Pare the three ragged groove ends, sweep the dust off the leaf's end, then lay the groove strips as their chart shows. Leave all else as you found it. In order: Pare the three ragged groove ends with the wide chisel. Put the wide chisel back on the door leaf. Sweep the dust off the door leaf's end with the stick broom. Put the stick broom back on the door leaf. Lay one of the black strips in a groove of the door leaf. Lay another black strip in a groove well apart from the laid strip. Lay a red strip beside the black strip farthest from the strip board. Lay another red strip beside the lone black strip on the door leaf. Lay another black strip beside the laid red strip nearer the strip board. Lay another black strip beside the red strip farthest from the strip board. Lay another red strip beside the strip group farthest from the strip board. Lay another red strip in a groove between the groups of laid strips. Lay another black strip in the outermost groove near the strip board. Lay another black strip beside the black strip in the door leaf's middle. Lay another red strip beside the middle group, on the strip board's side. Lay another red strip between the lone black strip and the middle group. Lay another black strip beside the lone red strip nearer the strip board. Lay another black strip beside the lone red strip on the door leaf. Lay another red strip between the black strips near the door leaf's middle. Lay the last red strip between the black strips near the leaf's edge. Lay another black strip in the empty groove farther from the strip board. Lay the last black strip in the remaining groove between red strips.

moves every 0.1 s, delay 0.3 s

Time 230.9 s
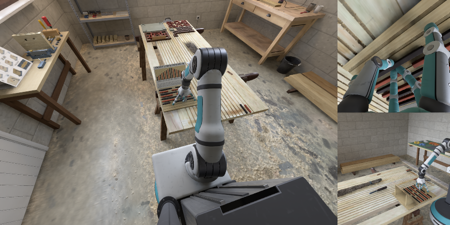C557 R532693411500600500475500597011t500487646i597469641m507512646r492511645l403469641e534560337 E485556

R518484492501493499500
R530486488501488499500i497501501
R538490485501484499500
R541493484501482499500
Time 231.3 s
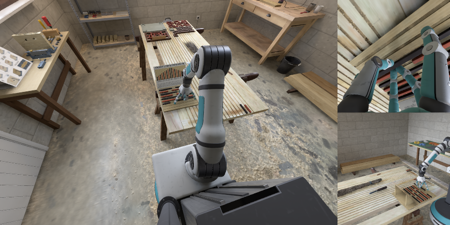C557 R534687410500600500471500596011t500487646i591470644m508511645r492511645l410471645e535557334 E485556

R540495484501482499500
R536497485501482499500
R532499486501481498500r501493496
R529501488501481498500
